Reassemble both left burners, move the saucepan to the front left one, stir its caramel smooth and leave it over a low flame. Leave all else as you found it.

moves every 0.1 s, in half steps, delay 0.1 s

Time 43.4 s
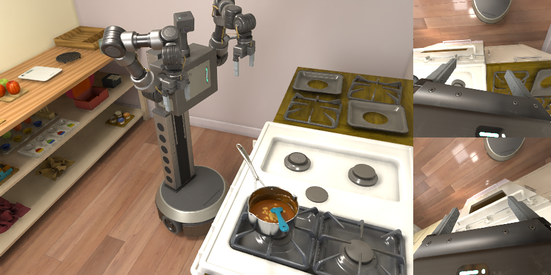C537 R464682552500600500563500578110e405620576 L538672604500600500563500578110e519617678

hold
E509504
E533516
E567532
E601548
E626559
E637564
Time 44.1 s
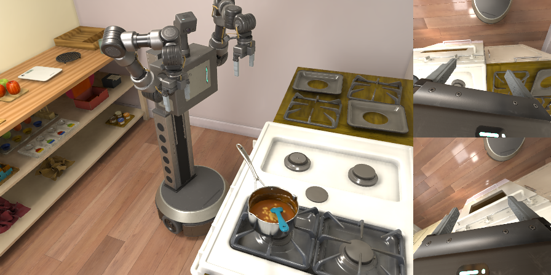C537 R464682552500600500563500578110e405620576 L538672604500600500563500578110e519617678

E631561
E608551
E573535
hold
hold
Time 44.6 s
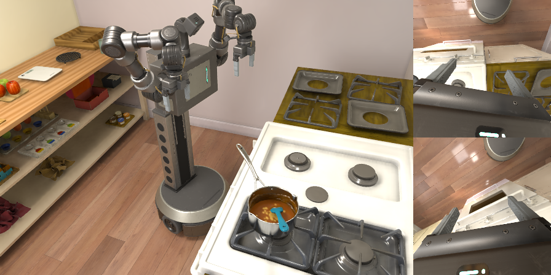C537 R464682552500600500563500578110e405620576 L538672604500600500563500578110e519617678

hold
hold
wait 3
R500496500 L500496500
R500488500e500490500 L500488500e500490500
R500478500e500478500 L500478500e500478500
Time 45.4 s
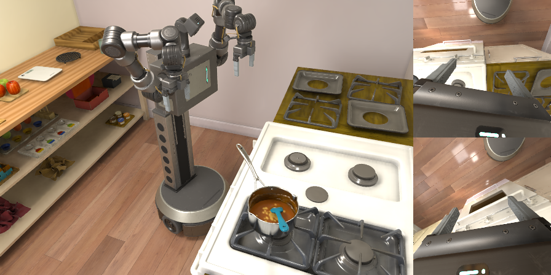C537 R464682552500600500563500578110e405620576 L538672604500600500563500578110e519617678

R501468502e499466498 L501468502e503464501
R499458503e500458500 L501458502e500458500
R501448502e501452504 L501448502e497454499
R500442500e505448509 L500442500e496454500
R500446500e504450505 L500446500e497454499
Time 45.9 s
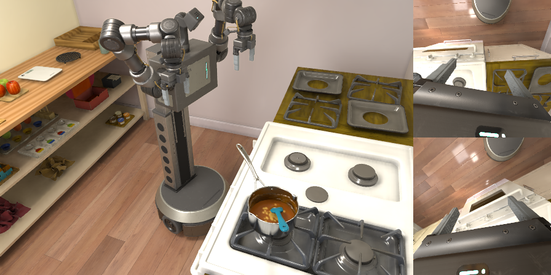C537 R464675552500600500563500578110e405611576 L539665604500600500563500578110e519609678

R500452500e501452502 L500452500e500454500
R500454500e499454498 L500456500e500454500
R500454500e500454500 L500454500e500454500
R500454500e499454498 L500456500e500454500
R501454502e500454500 L501454502e500452500
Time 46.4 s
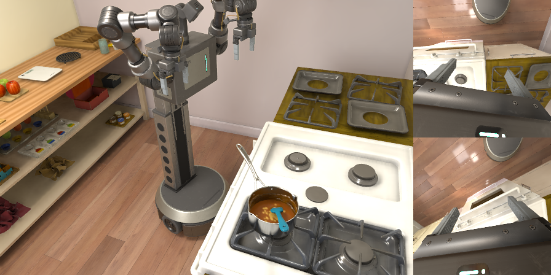C537 R464661552500600500563500578110e406600577 L539651604500600500563500578110e519598677

R501454502e499454498 L501454502e500452500
R501452502e500452500 L501452502e500452500
R500450500e501452502 L498450501e500452500
R500452500e500452500 L500452500e500452500
R500452500e500452500 L500452500e500452500
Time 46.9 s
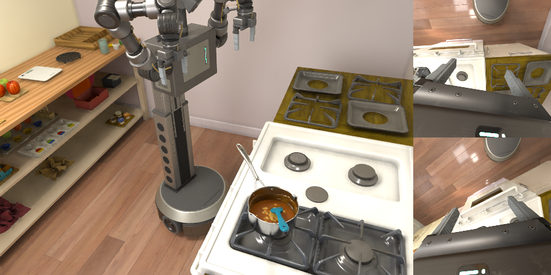C537 R464651552500600500563500578110e406589577 L539641604500600500563500578110e519587677

R500452500e500452500 L500452500e500452500
R500452500e500452500 L500452500e500452500
R500452500e500452500 L500452500e500452500
R501454502e499454498 L501454502e500452500
R500454500e499454498 L501454502e500454500
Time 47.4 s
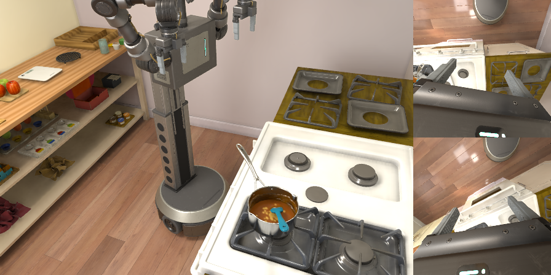C537 R464639552500600500563500578110e406577577 L539628604500600500563500578110e519575677

R500454500e499454498 L500454500e500454500
R500452500e500452500 L500452500e500454500
R501454502e498452501 L500454500e500452500
R501456502e497454497 L500458500e503452501
R498464501e495458491 L501466502e505452502
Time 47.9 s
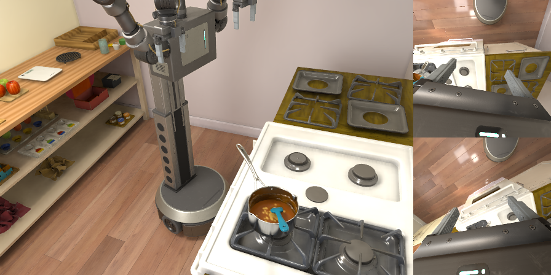C537 R464629552500600500563500578110e406566577 L539618604500600500563500578110e519564677

R500474500e495470491 L501474502e504462500
R500486500e498484494 L500486500e503480501
L499494498e500496500
R500498500
hold
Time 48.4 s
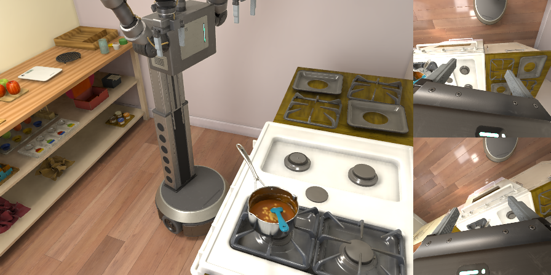C537 R464622552500600500563500578110e405560576 L538612604500600500563500578110e519557678

hold
hold
B500500498
B502500491
B503500482
B505500472
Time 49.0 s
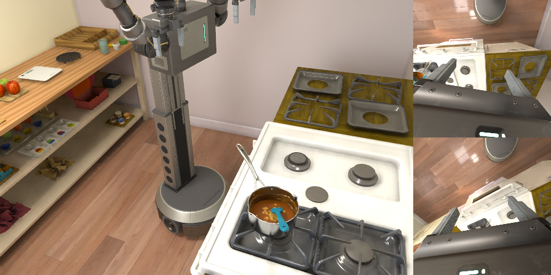C537 R463622552500600500563500577110e404560576 L538612603500600500563500577110e519557677

R498500496 B506500463
R497500497 L497500497 B508500455
B509500447
B511499439
R498500501 B512499433
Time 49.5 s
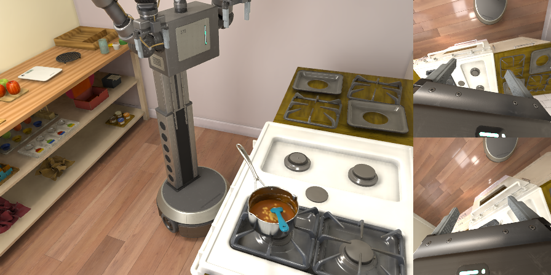C537 R446622550500600500575500566110e393560582 L527612588500600500575500566110e521557666

B513499428
R497500499 L497498499 B514499424
B515499419
B515499415
B515499415
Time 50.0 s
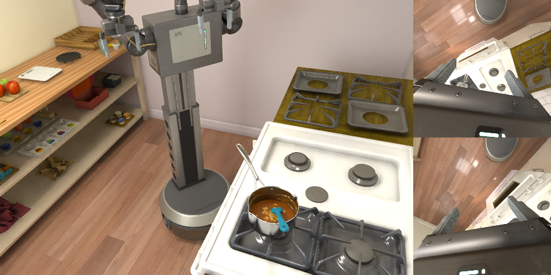C537 R415622552500600500590500544110e373560596 L504612567500600500590500544110e519557644

L499500501 B515499413
B516499412
B515499414
B515499416
B514499419
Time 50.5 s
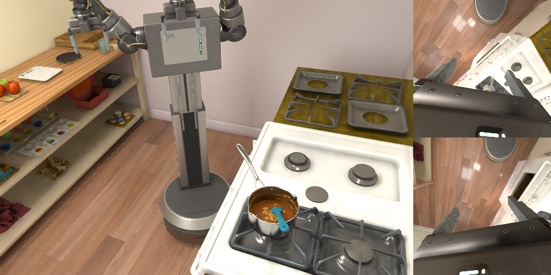C537 R386622562500600500598500517110e356560619 L476612553500600500598500518110e510557621

B514499423
B513499428
B512499434
B510499440
B509499448
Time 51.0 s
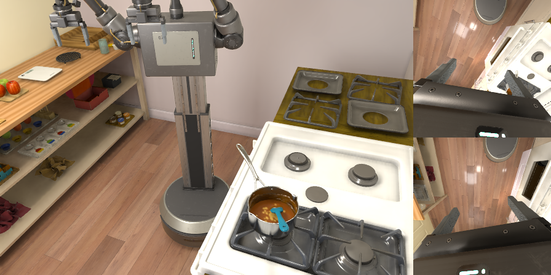C537 R361622580500600500600500491110e348560643 L445612547500600500600500491110e496557604

B508499457
R504498501 L504498501 B507499464
B505499473
L504500498 B503500483
R504500498
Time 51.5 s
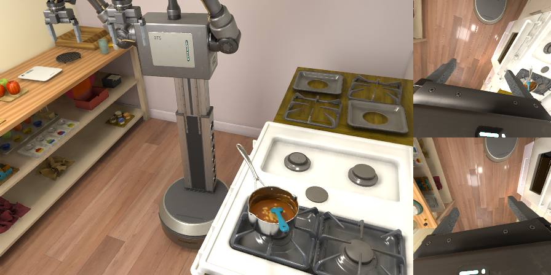C537 R349622593500600500597500475110e346560657 L427612547500600500597500475110e487557596

L506500500 B505500504
B516500517
B530500533
R499502484 B542501549
R499504474 L501508474 B552503562
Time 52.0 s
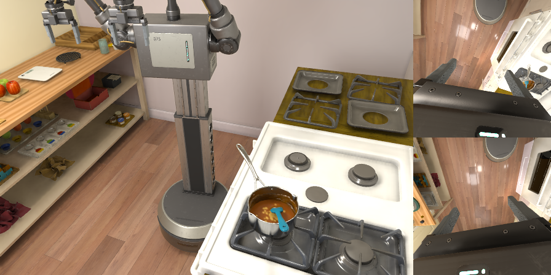C537 R350622587500600499598500478110e345560647 L430611543500600499598500478110e487557590

R503504474 B561504571
B566504574
B567504575
B564504573
B560504569
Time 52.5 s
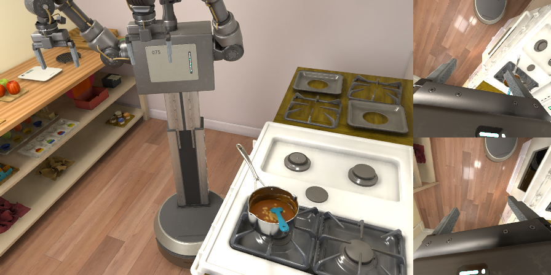C537 R366623527500600500600500502110e346560589 L453613504500600501600500502110e498557568

B553503560
B544503548
R497498505 B531502534
B518501519
R493496516 L494494515
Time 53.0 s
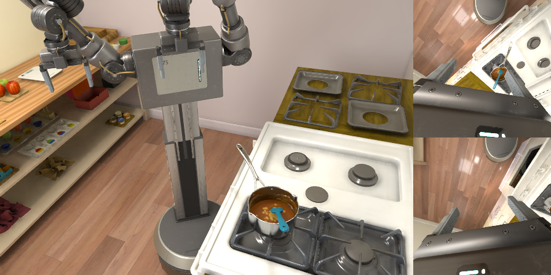C537 R391623483500600501597500523110e357560542 L482613479500600501597500523110e510557551

hold
hold
hold
hold
hold
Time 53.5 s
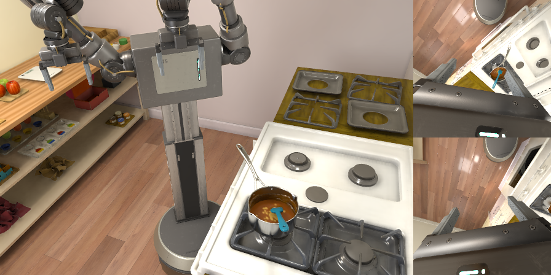C537 R389622486500600500597500523110e358560540 L480611482500600500597500523110e511557550

hold
hold
hold
hold
hold
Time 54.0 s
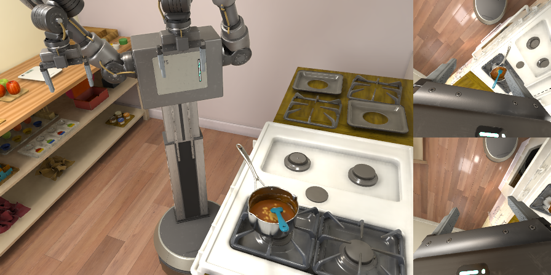C537 R390622485500600500597500523110e358560540 L481612480500600500597500523110e511557550

L502502497500462500500
L503502495500422500500
L502502497500396500500
L499500502500394500500
L498498503500394500500
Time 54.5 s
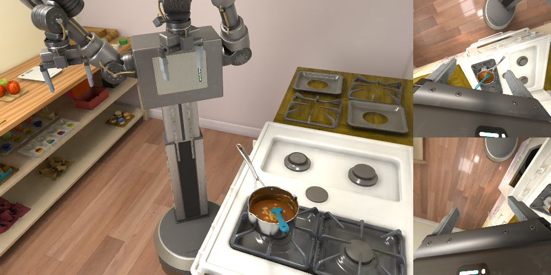C537 R391622484500600500597500523110e358560540 L481612480500600500575500566110e510558549

L501498503500402500491
L514508499500428500500
L532522498500458500500
L557540495500472500500
L579554494500470500500
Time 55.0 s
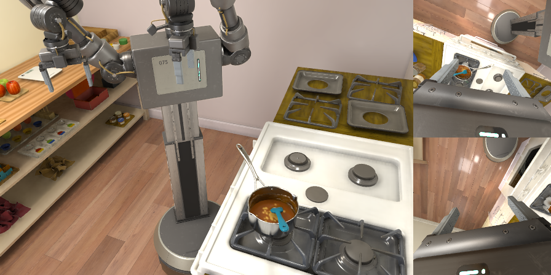C537 R390622485500600500597500523110e358560540 L483614480500600500525500597101e510559547

L594564492500464500500
L601570491500460500500
L601572491500460500500
L601572491500460500500
L600572490500460500500
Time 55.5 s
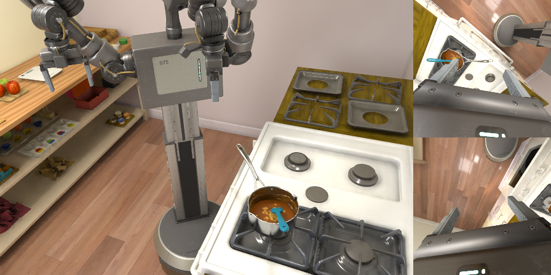C537 R390622485500600500597500523110e358560540 L506630478499600500493500600101e533560540

L601572491501458498500
L600572493501458498500
L600570493500458500500
L598570492498460499500
L601572491498460499500
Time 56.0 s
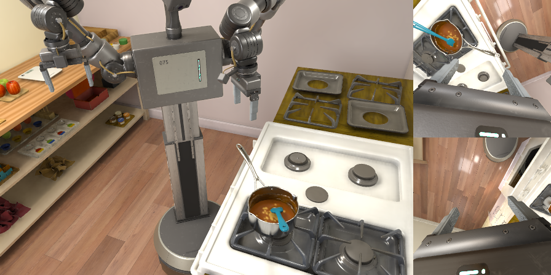C537 R390622485500600500597500523110e358560540 L528646476500600500463499593101e555568535

L601572491500460500500e582556484
L598570492500458500500e578560487
L600570490500458500500e571556491
L600572490500458500500
L600572493500460500500
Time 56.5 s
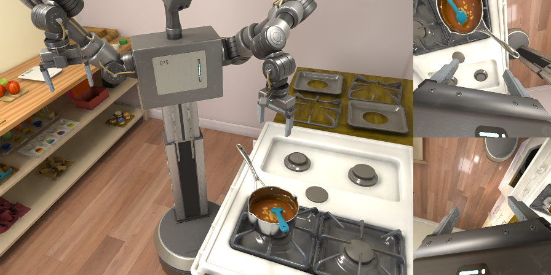C537 R390622485500600500597500523110e358560540 L552663474500600500434500575101e574581533

L598572492499460497500
L600570490499458497500e556564497
L600570490498458499500e553568494
L600574493500458500500
L596578493500462500500
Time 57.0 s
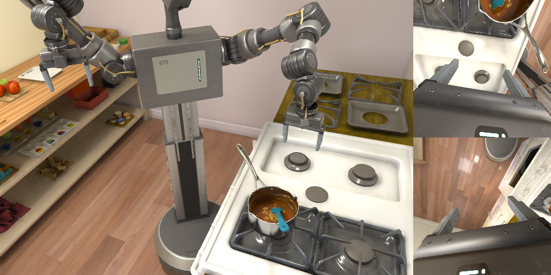C537 R390622485500600500597500523110e358560540 L578682472500600500411500545101e588595531

L582586491500466500500e534570490
L568596492498472499500e534580490
L547608496498480499500e531586488
L527616498498488499500e524590487
L512618500e515586483
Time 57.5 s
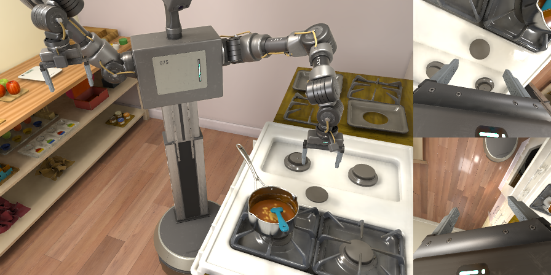C537 R390622485500600500597500523110e358560540 L595705470500600500403500522101e596612529

L503614499e509584485
L498590499e506572490
L499564502e502554492
L500532500
hold
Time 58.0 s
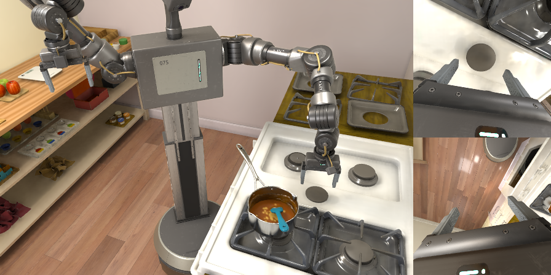C537 R390622485500600500597500523110e358560540 L596727470500600500402500521101e598631526

hold
hold
hold
L501516498500500500494
L504534498
L505548496
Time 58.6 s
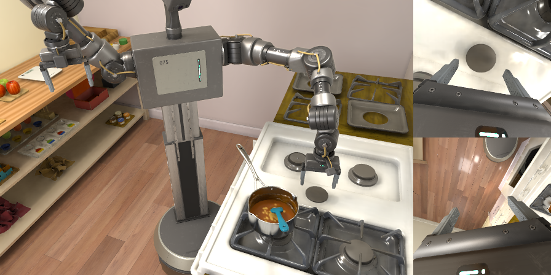C537 R390622485500600500597500523110e358560540 L596728470500600499402500521101e598632526

L505548496501502498500
L502542497
L501532498
L500516500
hold
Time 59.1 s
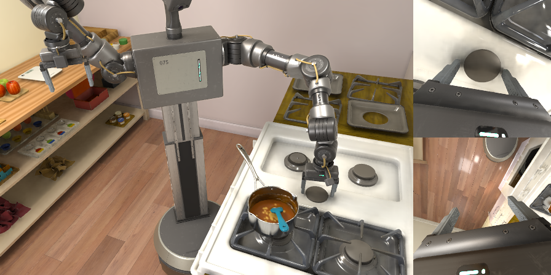C537 R390622485500600500597500523110e358560540 L596738469501600500402500522095e596639523

hold
L500500500500500500479
hold
hold
hold
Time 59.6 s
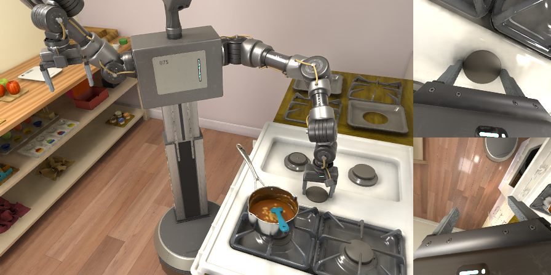C537 R390622485500600500597500523110e358560540 L596739469501600500402501522085e596639523

hold
hold
L500480500500500500490
L499460506
L496440530
L494438564
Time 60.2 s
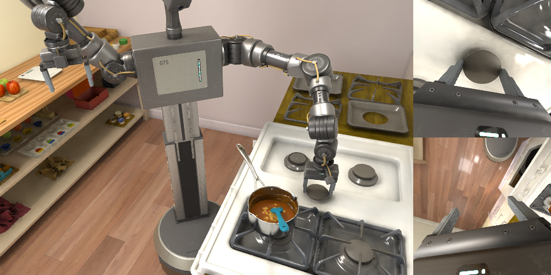C537 R390622485500600500597500523110e358560540 L596735470501600500402501522082e597637524

L490456597
L488478617
L487496625501498503500
L486500623
L485500624e548498595
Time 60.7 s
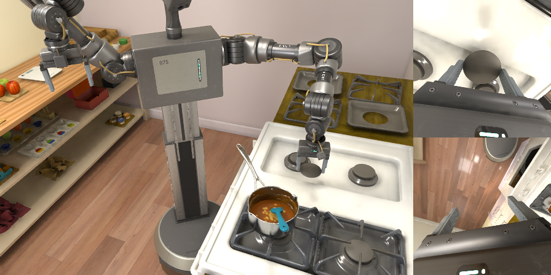C537 R390622485500600500597500523110e358560540 L594728494500600500402501522082e611631542

L484498623
L484502623
L485508613
L492520579
L497530543
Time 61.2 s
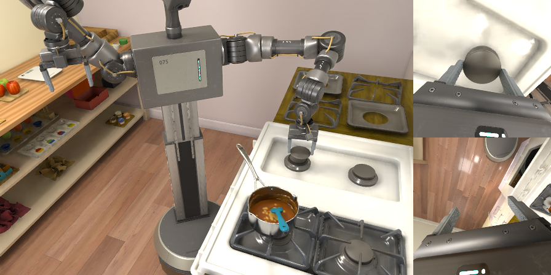C537 R390622485500600500597500523110e358560540 L590728519500600499402500521082e621632565

L499526513
hold
hold
hold
hold
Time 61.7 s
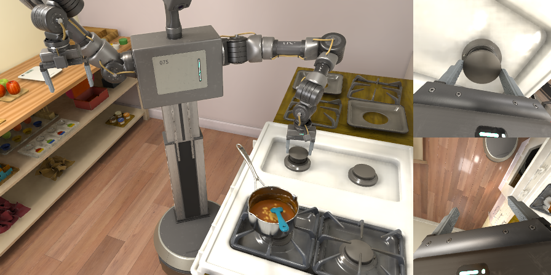C537 R390622484500600500597500523110e358560540 L590733524500600500402500521082e622635568

hold
L500514500
L501528498e501524498
L500532500e501524498
L502524501
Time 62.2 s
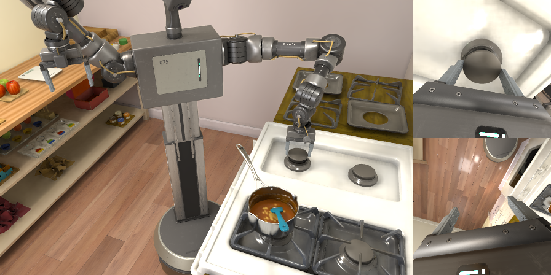C537 R390622485500600500597500523110e358560540 L590736525500600500402500521082e621637567

L500516500
L499514502
L499508502
hold
hold
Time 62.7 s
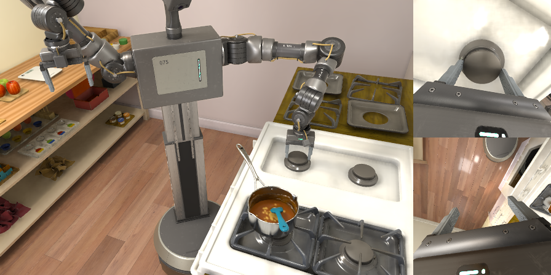C537 R390622485500600500597500523110e358560540 L590739525500600500402500521082e621640567

hold
L500502500500500500513
hold
hold
hold
L500492500
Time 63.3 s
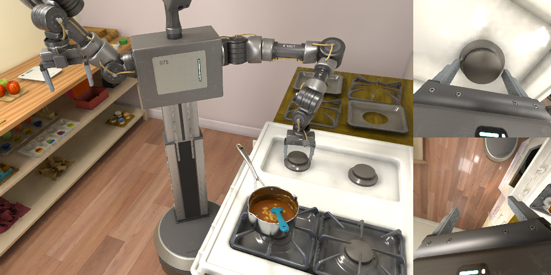C537 R390622485500600500597500523110e358560540 L590740525500600500402500521095e621640567

L500478500
L500456500
L500434500
L500418500
L499412502
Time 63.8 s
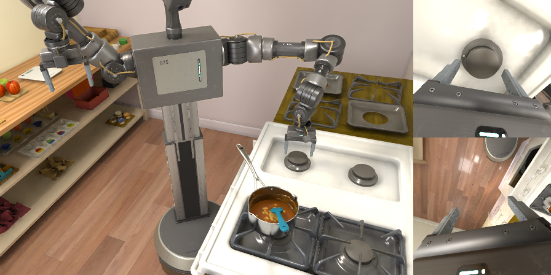C537 R390622485500600500597500523110e358560540 L590732525500600500402500521095e622637569

L499424502
L500442500
L500466500
L501484498
hold
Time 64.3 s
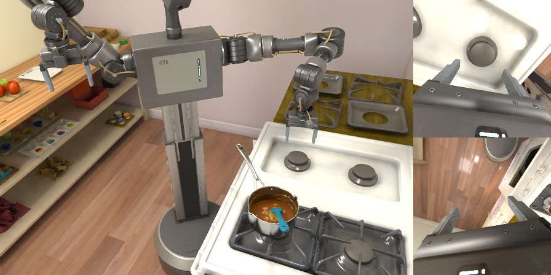C537 R390622485500600500597500523110e358560540 L590717525500600500402500521095e622631573

hold
hold
B499500501
B492500506
L499500502 B479500515
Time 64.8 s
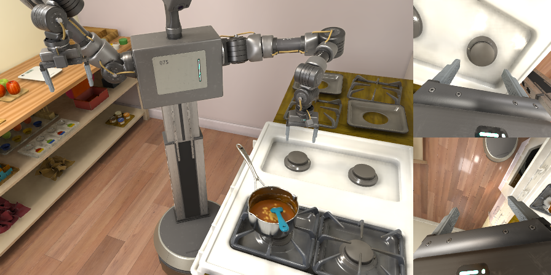C537 R390622485500600500597500523110e358560540 L590716525500600500402500521095e622630572

B463499529
R498496515 L498496515 B450497545
B442496553
B439496552
B442496547
